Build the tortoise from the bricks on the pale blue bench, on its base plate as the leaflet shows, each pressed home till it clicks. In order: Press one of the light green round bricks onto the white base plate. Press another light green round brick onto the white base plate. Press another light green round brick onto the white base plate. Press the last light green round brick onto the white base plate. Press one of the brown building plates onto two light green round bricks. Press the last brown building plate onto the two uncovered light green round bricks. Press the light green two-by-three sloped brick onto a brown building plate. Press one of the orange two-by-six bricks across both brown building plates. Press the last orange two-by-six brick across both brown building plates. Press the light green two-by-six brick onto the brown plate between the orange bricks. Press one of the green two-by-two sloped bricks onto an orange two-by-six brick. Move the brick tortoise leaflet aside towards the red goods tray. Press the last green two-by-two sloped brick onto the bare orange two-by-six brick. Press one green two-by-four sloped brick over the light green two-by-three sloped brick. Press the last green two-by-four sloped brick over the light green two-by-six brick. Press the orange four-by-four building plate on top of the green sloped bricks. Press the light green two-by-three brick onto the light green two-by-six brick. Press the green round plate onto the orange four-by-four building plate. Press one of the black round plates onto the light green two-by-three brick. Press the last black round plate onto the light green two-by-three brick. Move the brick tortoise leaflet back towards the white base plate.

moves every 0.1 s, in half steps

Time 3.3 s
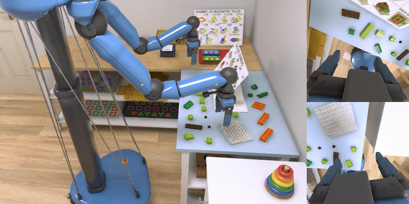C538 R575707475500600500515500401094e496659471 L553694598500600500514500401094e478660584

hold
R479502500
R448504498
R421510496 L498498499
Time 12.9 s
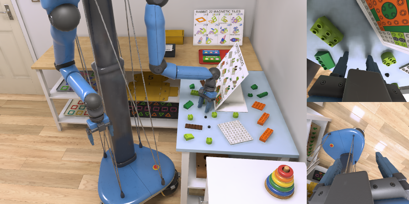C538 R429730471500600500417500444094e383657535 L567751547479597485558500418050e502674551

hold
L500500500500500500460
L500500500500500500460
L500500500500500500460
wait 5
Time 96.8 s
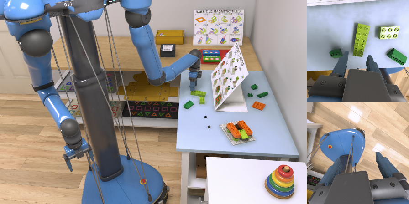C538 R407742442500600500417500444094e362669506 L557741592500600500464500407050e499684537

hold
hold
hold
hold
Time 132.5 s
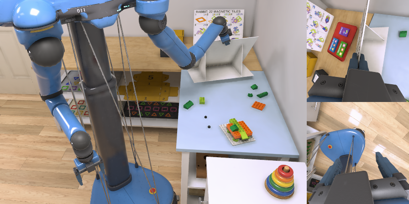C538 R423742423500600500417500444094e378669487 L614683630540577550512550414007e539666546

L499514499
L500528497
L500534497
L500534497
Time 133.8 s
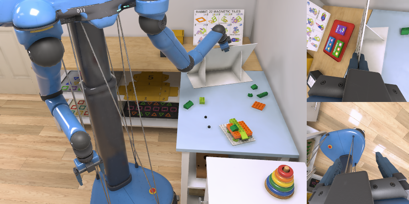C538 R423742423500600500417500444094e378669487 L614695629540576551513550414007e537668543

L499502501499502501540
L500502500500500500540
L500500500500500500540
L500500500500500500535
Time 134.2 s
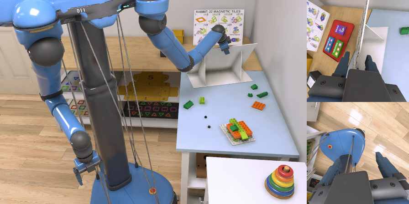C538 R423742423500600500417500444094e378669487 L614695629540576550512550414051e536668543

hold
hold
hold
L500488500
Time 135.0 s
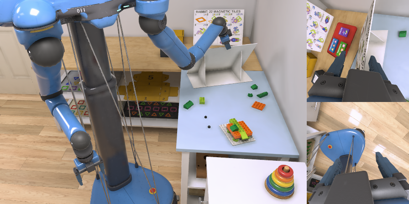C538 R423742423500600500417500444094e378669487 L614684629540576550512550414065e538666545

L512482457496498504500
L521518430492498506500
L528530411489498506500
L529534401488498508485
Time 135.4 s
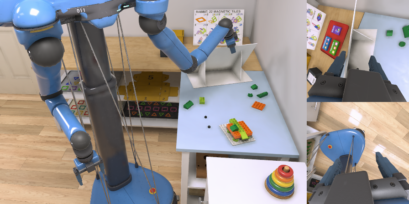C538 R423742423500600500417500444094e378669487 L619685613536581546511545411065e540668540

L530536400488496508500
L530534400488496508500
L529534398488498508500
L529534398486498506500
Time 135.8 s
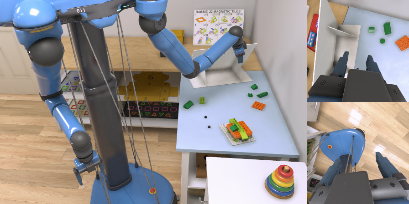C538 R423742423500600500417500444094e378669487 L625693590530587539511537408050e543670531

L529534398486496506500
L530534400486496506500
L531534398486496506500
L530532400486496506500
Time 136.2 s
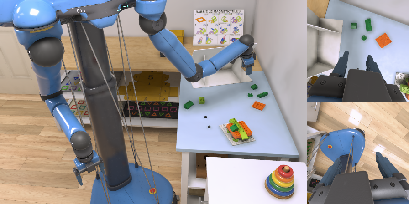C538 R423742423500600500417500444094e378669487 L631701568525592531513528405050e546671523

L530532400486496506500
L529532398485496505500
L529532398485496505500
L529534398485496505500
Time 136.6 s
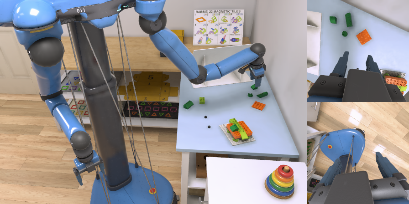C538 R423742423500600500417500444094e378669487 L638708546520596521515518403050e550670516

L531534398485496505500
L531532398486496503500
L530532397486496503500
L530530400486496503500
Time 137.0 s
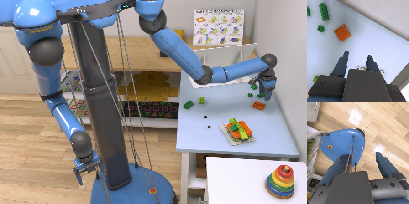C538 R423742423500600500417500444094e378669487 L644716523516598512518509402050e555667509

L527528406486496503500
L524526416486496503500
L520522431489496503500
L514512456
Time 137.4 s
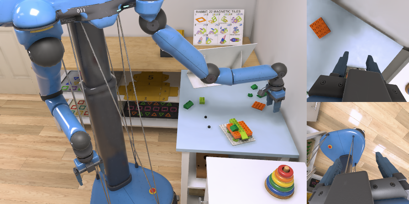C538 R423742423500600500417500444094e378669487 L649721506513599504521501402050e561662504

L505504483497498500500
L500500497
L499498501499500499500
hold
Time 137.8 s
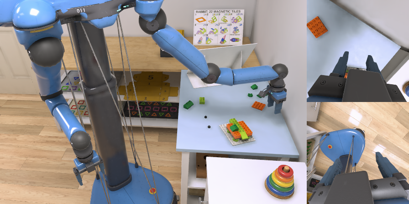C538 R423742423500600500417500444094e378669487 L650721505513599503522500402050e562661503

hold
B499501500
B497503500
B493507500
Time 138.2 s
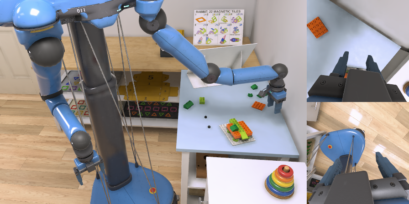C538 R424742424500600500417500444094e378669488 L650721506514599503521500402050e562661504

B488511500
B483514500
B480517500
B477520500
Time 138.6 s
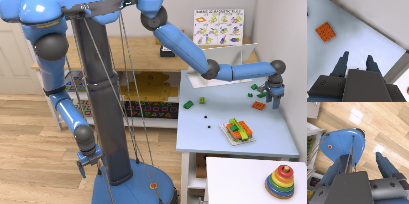C538 R425742435500600500417500444094e379669497 L651721516514599503521500402050e563661513

B474523501
B472525501
B470527500
B467529500
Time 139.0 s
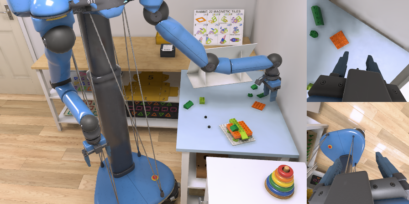C538 R427742451500600500417500444094e381669513 L653721533513599503522500402050e565661529

B465530500
B464531500
B464532500
B464532501
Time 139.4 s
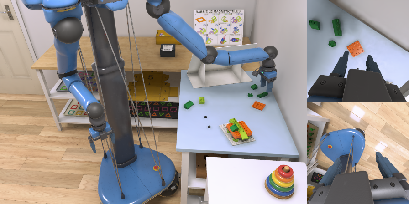C538 R430742473500600500417500444094e384669534 L656721555514599503522500402050e568661550

B464532501
B465531500
B466530500
B467528500
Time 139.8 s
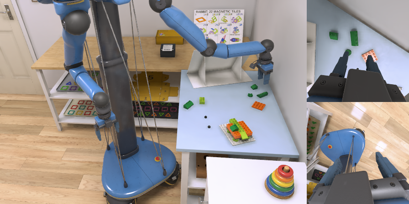C538 R433742490500600500417500444094e387669554 L659721573513599503522500402050e571661571

B469527500
B472525500
B475522501
B478519501
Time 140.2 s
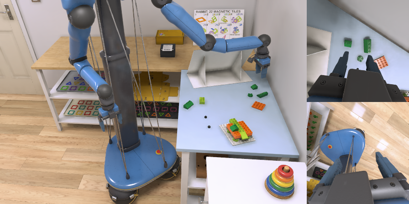C538 R435742509500600500417500444094e389669571 L661721592513599503522500402050e573661587

B481516500
B485513500
B489510500
B493507500
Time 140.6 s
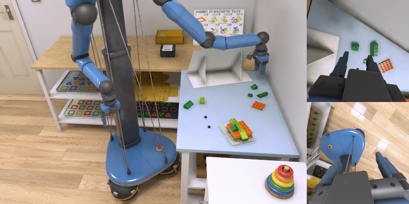C538 R436742517500600500417500444094e390669580 L662721600514599503522500402050e574661597

hold
hold
hold
hold
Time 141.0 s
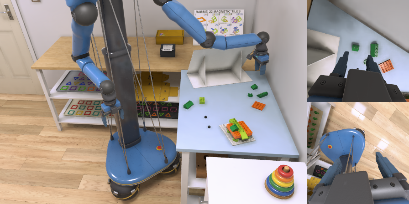C538 R436742517500600500417500444094e390669581 L662721599513599503522500402050e574661598

hold
hold
hold
hold
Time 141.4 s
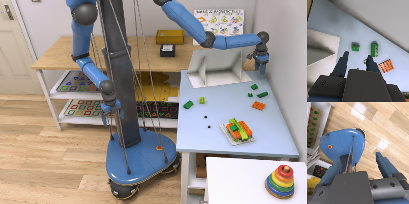C538 R436742517500600500417500444094e391669581 L662721600513599503522500402050e574661597

hold
hold
R500506500e500508500 L500506500e500508500
R500520500e500522500 L500520500e500522500
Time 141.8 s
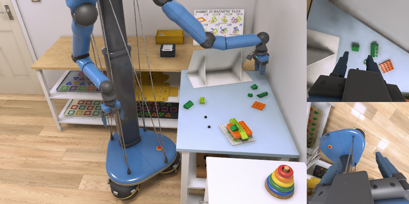C538 R436744517500600500417500444094e390670581 L662722600514599503522500402050e574662598

R500536500e500536500 L500536500e500536500
R500548500e500542500 L500548500e500542500
R500552500e501542499 L500552500e500542500
R500546500e500540500 L500546500e500540500
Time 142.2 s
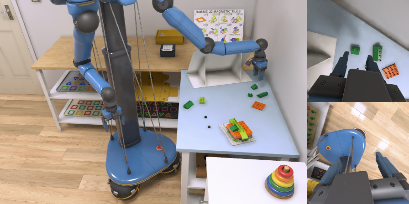C538 R436754517500600500417500444094e391678581 L662733600513599503522500402050e574670598

R500540500e500540500 L500540500e500540500
R500538500e500540500 L500536500e500540500
R500534500e499540501 L500532500e500540500
R500522500e499534501 L500522500e500536500
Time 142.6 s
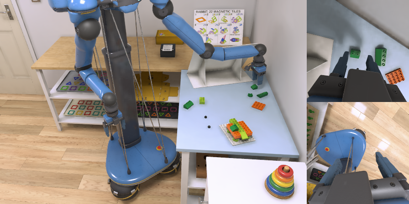C538 R436762517500600500417500444094e391687581 L662741600514599503522500402050e574679598

R499506501
hold
hold
hold
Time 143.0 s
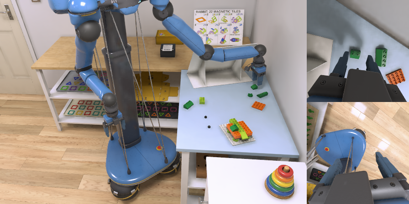C538 R436762517500600500417500444094e390689581 L662741600514599503522500402050e574681597

hold
L492512506
L488526510
L490532507
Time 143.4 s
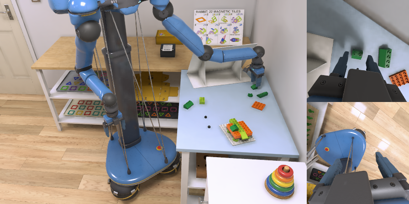C538 R436762517500600500417500444094e390689581 L661745601513599503522500402050e573683598

R500500500 L497532503
L499532501
L500526500
L500514500
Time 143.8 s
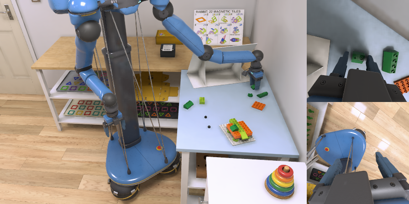C538 R436762517500600500417500444094e390689581 L660751601513599503522500402050e573683598

hold
hold
L500500500500502500460
L500500500500502500460
L500500500500500500460
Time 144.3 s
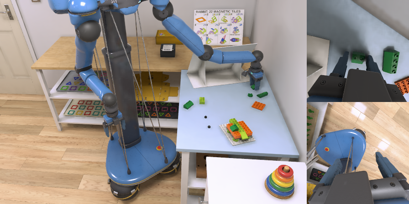C538 R436762517500600500417500444094e390689581 L660751601513599503521500402050e573682598

hold
L500500500500500500460
L500498500500500500469
L500494500
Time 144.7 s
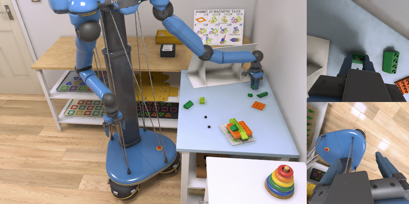C538 R436762517500600500417500444094e390689581 L660751601513599503521500402031e573682598

L498472496500502500500
L495450490500508500500
L489452476500520500500
L482468461501532501500
